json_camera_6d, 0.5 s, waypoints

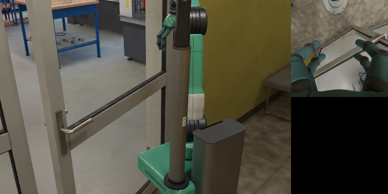R 115 -223 1423, -11 92 37, -88 8 -46, 80, tips 18 -52 146, 18 44 147, -18 44 147, -18 -44 147. Camera 1775, -1 -91 -42
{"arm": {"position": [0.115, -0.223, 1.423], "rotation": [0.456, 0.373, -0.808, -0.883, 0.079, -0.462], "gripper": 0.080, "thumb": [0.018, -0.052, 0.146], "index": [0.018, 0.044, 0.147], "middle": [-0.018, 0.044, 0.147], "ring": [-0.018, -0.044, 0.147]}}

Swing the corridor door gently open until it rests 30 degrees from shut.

{"arm": {"position": [0.001, -0.136, 1.440], "rotation": [0.313, 0.254, -0.915, -0.926, -0.134, -0.354], "gripper": 0.054, "thumb": [0.018, -0.036, 0.146], "index": [0.018, 0.034, 0.147], "middle": [-0.018, 0.034, 0.147], "ring": [-0.018, -0.034, 0.147]}}
